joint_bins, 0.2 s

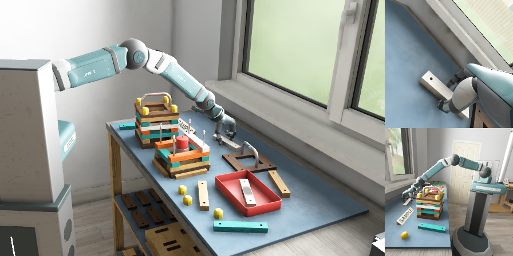R joints 56 69 61 9 -2, 495 -610 29, 2 -6 -100, 59 -81 6, 25, tips 15 19 124, 15 74 126, 6 44 74. Torso joints 663. Base. Camera -1038 -483 714, 92 1 -38, 2 -100 3

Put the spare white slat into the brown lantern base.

128 128 128 128 128 48 128 128 128 128 127 128 128 128 128 128 128 128 128
